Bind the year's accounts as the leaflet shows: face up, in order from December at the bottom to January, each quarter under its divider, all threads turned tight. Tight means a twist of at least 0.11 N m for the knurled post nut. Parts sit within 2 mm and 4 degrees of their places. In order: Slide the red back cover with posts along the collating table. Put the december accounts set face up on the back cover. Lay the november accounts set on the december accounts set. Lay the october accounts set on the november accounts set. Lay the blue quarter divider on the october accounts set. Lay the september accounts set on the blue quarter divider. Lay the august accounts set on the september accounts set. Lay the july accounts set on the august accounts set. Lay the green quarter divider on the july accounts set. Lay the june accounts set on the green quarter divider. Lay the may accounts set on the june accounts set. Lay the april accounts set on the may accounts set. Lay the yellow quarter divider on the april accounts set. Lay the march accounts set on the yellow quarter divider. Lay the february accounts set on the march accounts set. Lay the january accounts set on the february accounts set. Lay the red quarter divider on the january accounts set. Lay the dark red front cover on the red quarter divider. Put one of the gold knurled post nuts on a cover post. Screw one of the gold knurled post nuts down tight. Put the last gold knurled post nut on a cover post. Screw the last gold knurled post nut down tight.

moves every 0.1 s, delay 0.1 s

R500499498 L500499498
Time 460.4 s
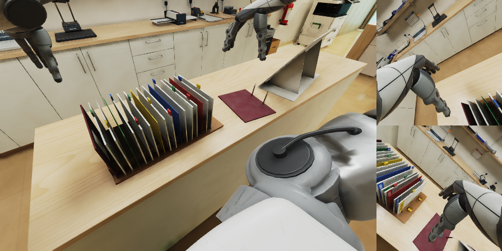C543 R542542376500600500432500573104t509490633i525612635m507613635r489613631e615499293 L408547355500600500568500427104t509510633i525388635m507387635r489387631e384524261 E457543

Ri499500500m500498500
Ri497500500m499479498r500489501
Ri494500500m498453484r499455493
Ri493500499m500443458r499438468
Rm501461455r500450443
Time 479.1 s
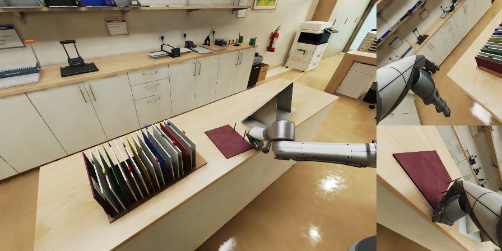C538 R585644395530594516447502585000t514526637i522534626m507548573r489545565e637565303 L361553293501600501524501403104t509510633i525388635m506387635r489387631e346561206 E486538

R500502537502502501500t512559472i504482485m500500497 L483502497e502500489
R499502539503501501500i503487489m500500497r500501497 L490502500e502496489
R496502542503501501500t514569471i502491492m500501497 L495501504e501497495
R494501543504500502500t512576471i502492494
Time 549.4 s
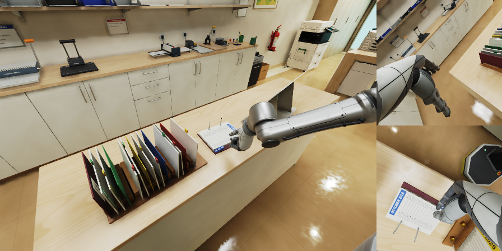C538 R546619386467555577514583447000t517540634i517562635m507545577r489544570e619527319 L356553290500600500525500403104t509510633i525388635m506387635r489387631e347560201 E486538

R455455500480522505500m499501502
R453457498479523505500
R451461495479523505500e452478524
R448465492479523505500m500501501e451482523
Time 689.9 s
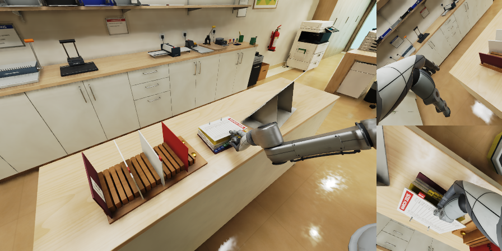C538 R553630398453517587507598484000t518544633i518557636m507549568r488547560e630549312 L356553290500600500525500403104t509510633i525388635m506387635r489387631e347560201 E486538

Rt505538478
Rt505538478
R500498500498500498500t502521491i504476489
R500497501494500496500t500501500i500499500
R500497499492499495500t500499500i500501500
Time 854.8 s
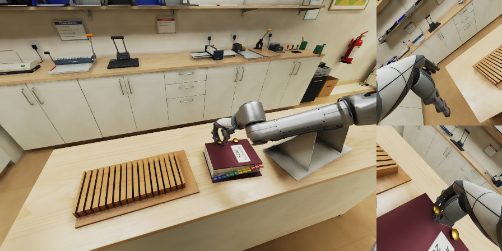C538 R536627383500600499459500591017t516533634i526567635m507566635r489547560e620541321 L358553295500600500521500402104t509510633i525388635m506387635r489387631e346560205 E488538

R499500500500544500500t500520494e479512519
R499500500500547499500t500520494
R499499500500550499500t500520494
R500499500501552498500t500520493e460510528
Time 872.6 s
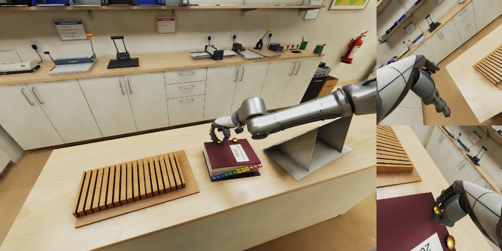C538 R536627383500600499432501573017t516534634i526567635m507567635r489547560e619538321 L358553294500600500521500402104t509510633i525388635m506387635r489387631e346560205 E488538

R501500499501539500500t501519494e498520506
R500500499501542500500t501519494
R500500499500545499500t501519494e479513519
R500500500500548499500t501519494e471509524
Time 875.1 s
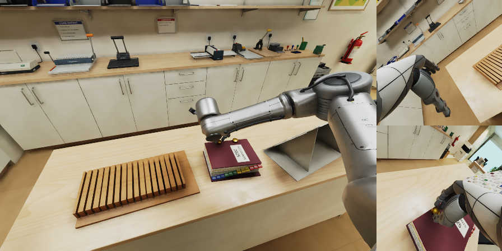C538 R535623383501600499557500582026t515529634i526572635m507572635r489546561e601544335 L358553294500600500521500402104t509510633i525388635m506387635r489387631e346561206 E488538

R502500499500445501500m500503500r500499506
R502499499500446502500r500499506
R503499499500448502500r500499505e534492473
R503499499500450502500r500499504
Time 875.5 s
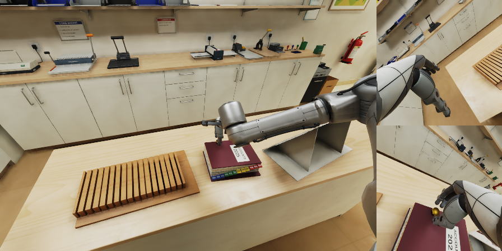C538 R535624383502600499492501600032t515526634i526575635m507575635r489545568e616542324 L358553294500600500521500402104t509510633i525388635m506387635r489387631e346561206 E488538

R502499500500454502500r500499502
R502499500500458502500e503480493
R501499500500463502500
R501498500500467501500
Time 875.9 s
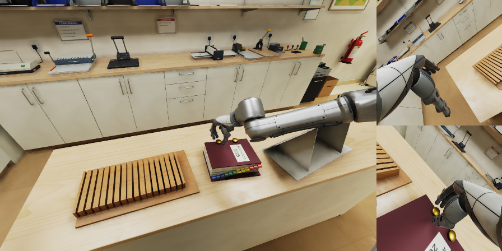C538 R535624383501600500433501575032t515526634i526575635m507575635r489544571e618534320 L358553295500600500521500402104t509510633i525388635m506387635r489387631e346561206 E488538

R502498501500471501500e473463511
R502497503500476501500e478477510
R501497502500479500500
R500499498499479499500
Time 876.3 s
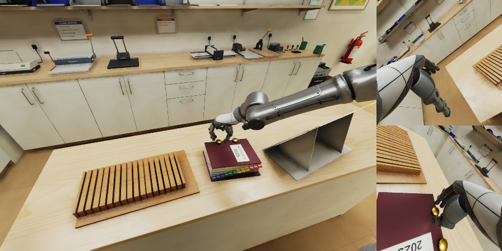C538 R536624384500600501410500543032t515526634i526575635m507575635r489543571e612525323 L358553295500600500521500402104t509510633i525388635m506387635r489387631e346561206 E488538

R501499499499472499500
R501499499499462500500e495537514
R500499499499454501500
R499498499499450501500e473529524
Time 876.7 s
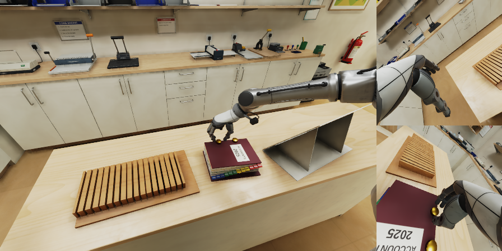C538 R536624384501600501400501499032t515526634i526575635m507575635r489543571e611539327 L358553295500600500521500402104t509510633i525388635m506387635r489387631e346561206 E488538

R499499499498447500500
R499498499498445499500
R500500499499444499500e449518528
R500499499499444499500
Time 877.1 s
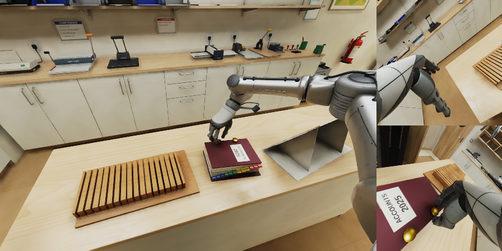C538 R536623383499600501429500430032t515526634i526575635m507575635r489543571e596547337 L358553294500600500521500402104t509510633i525388635m506387635r489387631e346561205 E488538

R500499499499443498500e449510519
R500500499500443498500
R500502499500443498500e461504511
R500505498500445498500
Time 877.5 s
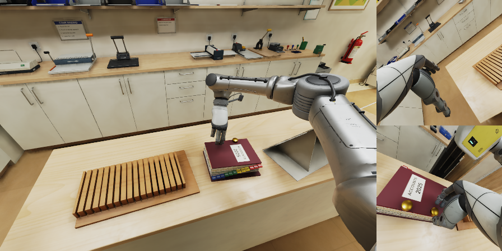C538 R536624384498600501502501400032t515526634i526575635m507575635r489543571e580550343 L358553294500600500521500402104t509510633i525388635m506387635r489387631e346561205 E488538

R500507499500454498500
R501508499500465498500e485501503
R502506499501479498500e489497503
Re494497501
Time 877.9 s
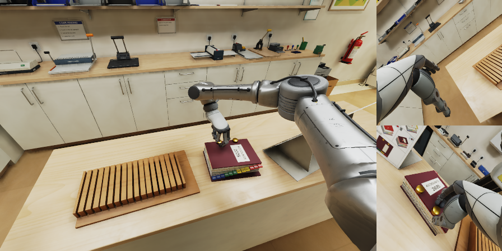C538 R535627384499600500560500420032t515526634i526575635m507575635r489543571e575550344 L358553294500600500521500402104t509510633i525388635m506387635r489387631e346561205 E488538

hold
R501500500500500500500i500501500
hold
R501500499
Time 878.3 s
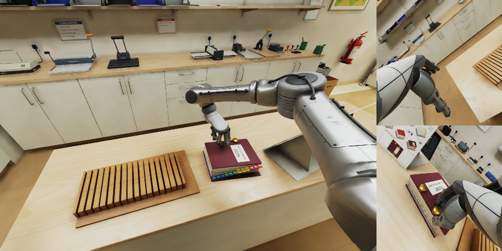C538 R535627384500600500562500421033t515526634i526575635m507575635r489543571e574549344 L358553294500600500521500402104t509510633i525388635m506387635r489387631e346561206 E488538

hold
Rt501504500i500496500m500496500
Rt501507500i500493500m500493500
Rt501509500i500490500m500496500
Rt500503500i500495500m500495500
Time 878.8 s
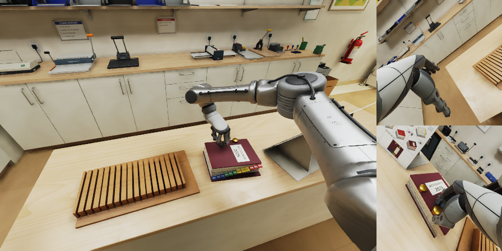C538 R535627383500600500561500421023t515531634i526571635m507570635r489543571e574549344 L358553294500600500521500402104t509510633i525388635m506387635r489387631e346561206 E488538

Rt500499500i500499500m500498500
Rt500506498i499496499m500497499r500500499
Rt501515495i498492497m500494497r500500497
Rt502521493i498489496m499491496r500500497
Rt502520493r500500497e499507501
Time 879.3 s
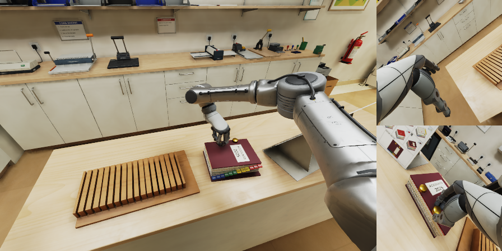C538 R535627384500600500561500421018t516534633i525568635m507567635r489544569e574550344 L358553294500600500521500402104t509510633i525388635m506387635r489387631e346561206 E488538

Rt501520494i499488497r500500497e502513500
Rt501517495i499489497m500493497r500500497
R502500499500508500500t501519494i498488497m500492497r500500497e502515499
R502500500500519500500t501520493r500501497
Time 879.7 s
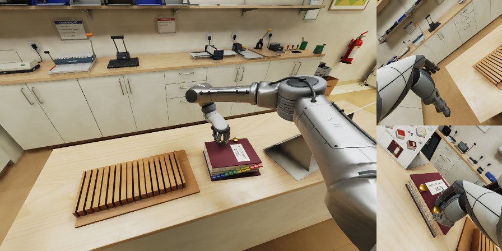C538 R535626383500600500561500421016t516534634i526568635m506566634r489544565e576553344 L358552294500600500522500402104t509510633i525388635m506387635r489387631e346560206 E488538

R502501499500533500500t501516495i498490497m500494498r500501497
R502501499501545501500t501518494i498489496m500493497r500501497
R502501499501552501500t501520493r500501498e518502496
R502500499500554501500t501520493r500501499
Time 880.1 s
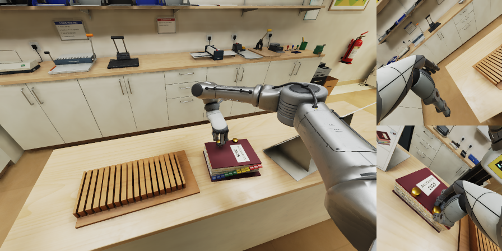C538 R535627384501600501504501400016t516534634i526567635m506565634r489545561e581556343 L358553294500600500521500402104t509510633i525388635m506387635r489387631e346561205 E488538

R501500499500555501500t501520493r500502499
R501500499500555501500t501520493e541495485
R501500498500554501500t501520493
R501500498501554501500t501521493
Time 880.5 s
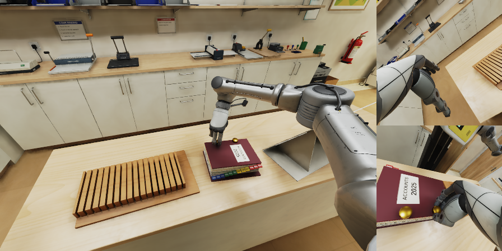C538 R535627384501600500440501420016t516534634i526567635m506565634r489547560e596554337 L358553294500600500521500402104t509510633i525388635m506387635r489387631e346561205 E488538

R501500498501553502500t501521493e544487476
R501500498501551502500t501521493
R501500498501548502500t501521493
R501500499501546501500t500521493e524478481
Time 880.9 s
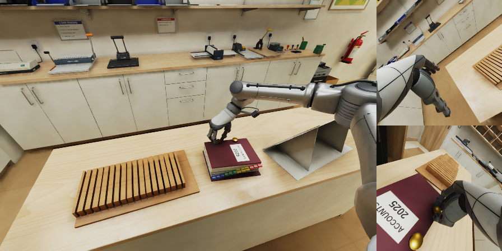C538 R535627384501600500401501489016t516534634i526567635m506565634r489547560e612546327 L358552294500600500522500402104t509510633i525388635m506387635r489387631e346560206 E488538

R501500499501541501500t500521493
R501501499501536501500t500521493
R500501498501532501500t500521493
R500500498501531501500t500521493e512503490
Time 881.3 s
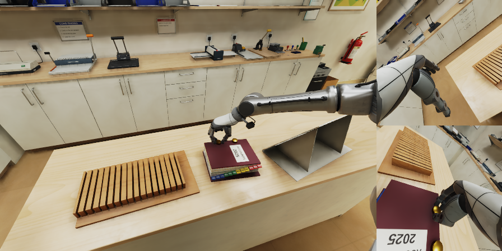C538 R536628384501600499409502541016t516534634i526567635m506565634r489547560e617539323 L358554295500600500521500402104t509510633i525388635m506387635r489387631e346561206 E488538

R500500498501531501500t500521493
R500501498501532501500t500521493
R500500498501534500500t500521493
R500500498501537500500t500521493
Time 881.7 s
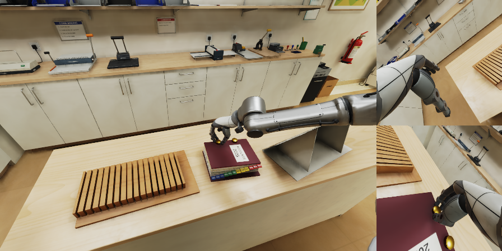C538 R535628384501600499432501573016t516534634i526567635m506565634r489547560e622547319 L358553295500600500521500402104t509510633i525388635m506387635r489387631e346561206 E488538

R499500499501539500500t500521493
R499500499501541500500t500521493m500494498
R499500499501544500500t500521493e479516519
R499500500501548500500t500521493
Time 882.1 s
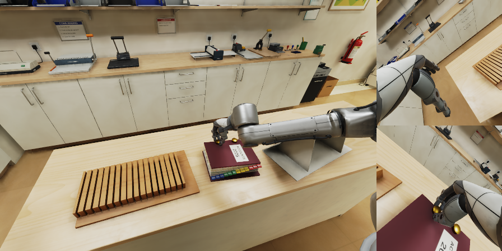C538 R535627384500600499490501600016t516534634i526567635m506565634r489547560e618554323 L358553295500600500521500402104t509510633i525388635m506387635r489387631e346561206 E488538

R499500500500551499500t499521493
R499500500500552499500t499521493e457509529
R500500500500553499500t499521493e454505528
R500500501500554498500t499521493
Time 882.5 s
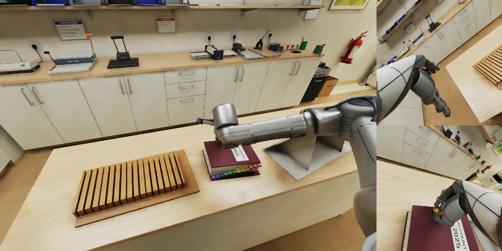C538 R535628384498600500560501580016t516534634i526567635m506565634r489547560e604559333 L358553295500600500521500402104t509510633i525388635m506387635r489387631e346561206 E488538

R500500500500552498500t499521493e454497523
R500500500500544498500t499521492i498490497e459480519
R501500500500532498500t499521493m500493497e468473514
R502500499500518499500t499521492
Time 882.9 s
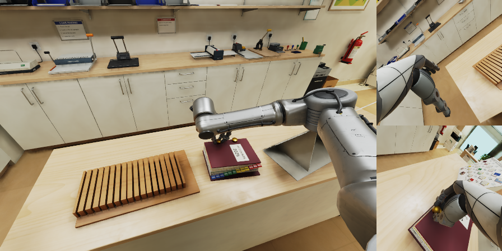C538 R535628384499600500595500531017t516534634i526566635m506568635r489547560e589554340 L358554295500600500521500402104t509510633i525388635m506387635r489387631e346561206 E488538

Rt499520493i498492497m500491496
Rt499520493m500490496
Rt499520493
Rt499515495i499495498m500493497
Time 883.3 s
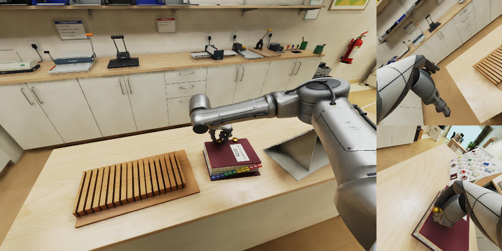C538 R535627384499600500597500525017t516534634i526566635m507568635r489547560e587552341 L359553294500600500521500402104t509510633i525388635m506387635r489387631e346560206 E488538

R502499498t500504499i500498500m500498500e496495501
R502499498499498500500t500499500i500500501m499500500e496488501
R501499498500491500500i500501500m500501500e499487500
R500499498500482500500
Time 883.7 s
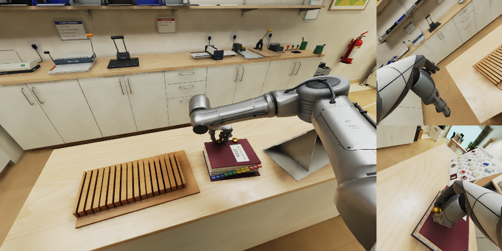C538 R535627384500600500595500530020t515532634i526567635m507569635r489547560e587548341 L358553294500600500521500402104t509510633i525388635m506387635r489387631e346561206 E488538

R500500499500470500500t500500499i500501500m500501500
R501501499500464500500t500497500i499502500m500503500
R501501498500467500500t499494500i499506500m500506500r500498504
R501501498500476500500t499493501i499507500m500507500r500499505
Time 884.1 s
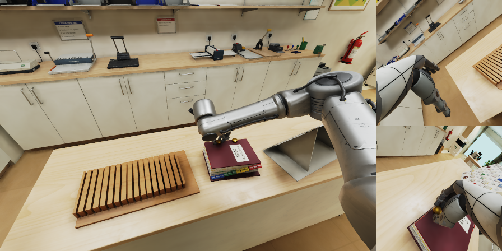C538 R535628384501600500574500568025t515530633i526571635m507572635r489546561e595547338 L358553294500600500521500402104t509510633i525388635m506387635r489387631e346561206 E488538

R501501499500487501500t499493501i500504500m500506500r500499506
Rt499494501m500503500r500499506
Rm500500501
Rt499495501r500499504
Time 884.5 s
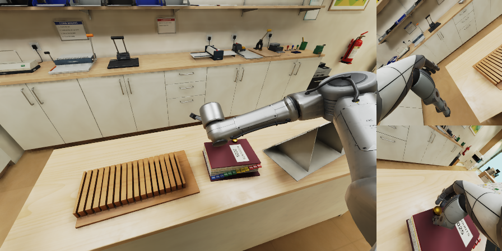C538 R535628384500600500565500576033t515527634i526575635m507577635r489545568e598547336 L358553295500600500521500402104t509510633i525388635m506387635r489387631e346561206 E488538

Rt500499500i500498500
Rt501506500i500495500m500496500
Rt502510500i500492500m500492500
Rt502510500i500495500m500489500
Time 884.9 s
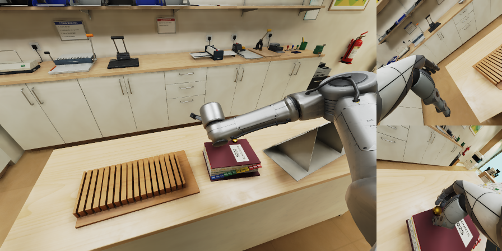C538 R535627384500600500565500576025t515529635i526570636m507571636r489544571e598547337 L358553295500600500521500402104t509510633i525388635m506387635r489387631e346561206 E488538

R501502499500500500500t501505500i500495500m500495500
Rt501505500i500500499m500500499
Rt500504499i500498499m500497499
Rt501512496i499494498m500492497r500500497
Rt502520493i498488497m499487496
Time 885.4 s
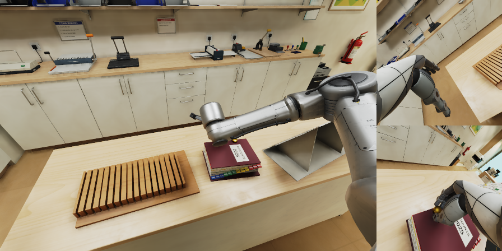C538 R535628384500600500565500576018t516534634i526568635m507569635r489544569e598547337 L358553295500600500521500402104t509510633i525388635m506387635r489387631e346561206 E488538

Rt502524491i498487496m499486494r500500497
R501502499500501500500t502524491m499487495r500500497
R501501499500506500500t502523491i498488496r500500497
R501501499500511500500t502523491r500500497
R501501499500514500500t502523492r500501497
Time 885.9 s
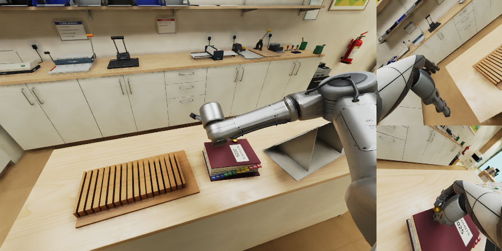C538 R535628384500600500571500571016t516535633i526567635m506568635r489544565e596547337 L358553295500600500521500402104t509510633i525388635m506387635r489387631e346561206 E488538

R501501499500515500500t502522492r500501497
R501501499500515500500t502523492r500501497
R502501499500515500500t501523492
R502501499500515500500t501523491r500501498
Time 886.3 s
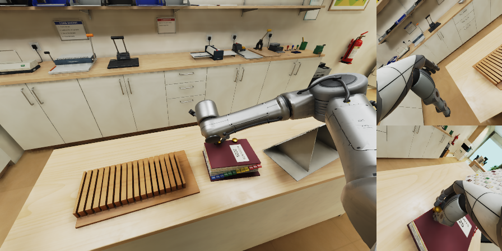C538 R535628384500600500582500557016t516535634i527566635m506568635r489545562e592549339 L358553294500600500521500402104t509510633i525388635m506387635r489387631e346561206 E488538

R502501499500515500500t501523491
R502501498500515499500t501523491
R502501498500515499500t501523491
R501501498500515500500t501523491m500488495
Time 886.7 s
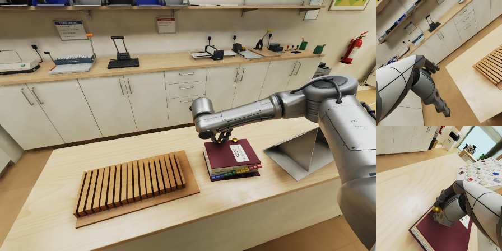C538 R535628384500600500592500540016t516535633i527566635m506568635r489546560e589550340 L358553294500600500521500402104t509510633i525388635m506387635r489387631e346561206 E488538

R502501498500514500500t501523492
R502501498500510500500t501523492m500487495
Rt501523492
Rt501523492
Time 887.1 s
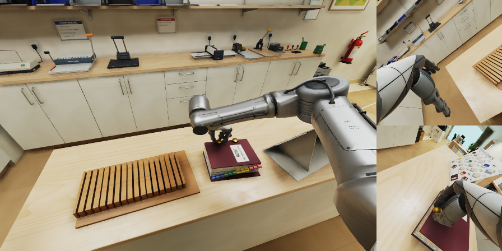C538 R535628384500600500597500526016t516535634i527565635m507569635r489546560e587551341 L358553294500600500521500402104t509510633i525388635m506387635r489387631e346561205 E488538

Rt501523492
Rt501517495i498493498m500490497
Rt500505498i499498499m500497499
R502500497499499500500t500499500i500501500m500501500
R502500497499491500500e503497499
R501499497500481500500m500501500
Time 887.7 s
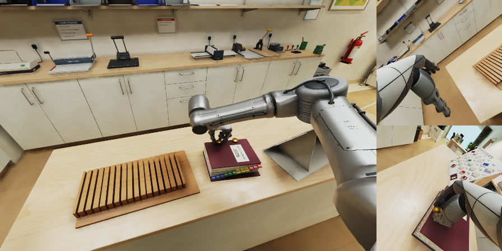C538 R535627384500600500596500527019t516533634i527567635m507570635r489546560e587550341 L358553294500600500521500402104t509510633i525388635m506387635r489387631e346561205 E488538

R501500498500470500500t500500499i499500500m500501500
R502500498500465500500t500497500i500502500m500503500e522494491
R502501498500468501500t499493500i499507500m500507500r500499504
R501502499500476501500t499492501i499508500m500507500r500499506
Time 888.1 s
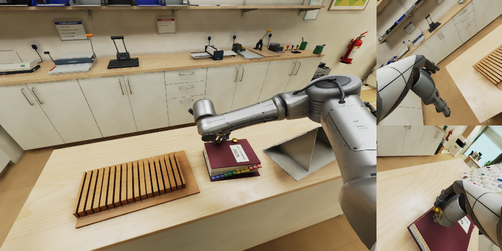C538 R535628383500600500574500568026t515530634i527571635m507574635r489546561e595548338 L358554294500600500521500402104t509510633i525388635m506387635r489387631e346561206 E488538

R501502499500487501500t499493500i499505500r500499506
Ri499501500m500503500r500499506
Rt499494501r500499505
R501501499t499497501m500501501
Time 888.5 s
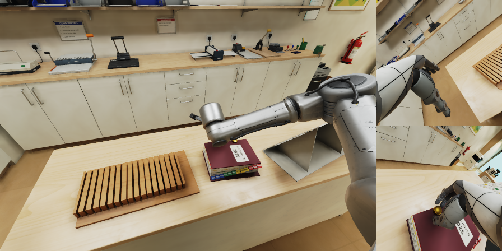C538 R535628384500600500565500576033t515527633i526576635m507577634r489544569e598548336 L358554295500600500521500402104t509510633i525388635m506387635r489387631e346561206 E488538

Rt500502500i500498500m500499500
Rt501512498i499494499m500494499r500500498
Rt502522494i499489497m500490497r500500497
Rt502524493i499489497m500489497r500500497
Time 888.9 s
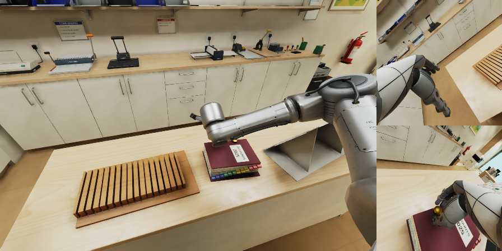C538 R535628383500600499565501576024t516532633i525571635m507573634r489544569e598548336 L358554295500600500521500402104t509510633i525388635m506387635r489387631e346561206 E488538

Rt501518494i499490497m499492497r500500497
Rt501517495m499492498r500500497
R502500500501501500500t501518494r500500497
R502500500501506499500t501519494i499490498m500492498r500501497
